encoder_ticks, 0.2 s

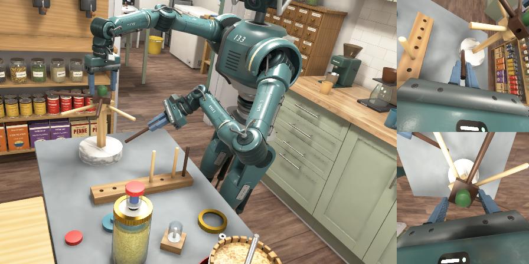R joints 100 -7 -111 40 -66 85 105, 581 15 1076, -2 0 -100, 89 46 -1, 70. L joints 41 46 -75 136 4 -82 -81, 413 117 983, 75 -14 -65, 12 -93 34, 11. Torso joints 484. Base. Camera 637 1122 1518, -33 -82 -46, -94 29 16
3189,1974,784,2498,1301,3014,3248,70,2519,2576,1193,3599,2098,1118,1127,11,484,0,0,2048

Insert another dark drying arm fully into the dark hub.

3184,1982,804,2512,1274,3014,2970,70,2490,2559,1169,3588,1946,1142,1162,0,484,0,0,2048
